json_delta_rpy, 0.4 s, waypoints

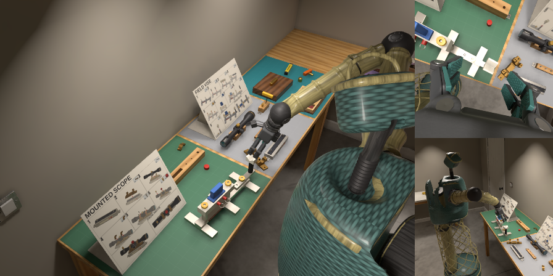R 556 -308 245, 32 8 -94, 27 -96 1, 90. Base. Camera -97 700 1347, 51 -54 -66, -72 -69 1

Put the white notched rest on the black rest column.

{"arm": {"position": {"x": -6.9, "y": 4.6, "z": 13.0}, "rotation": {"roll": -0.2, "pitch": 3.4, "yaw": 3.1}}}
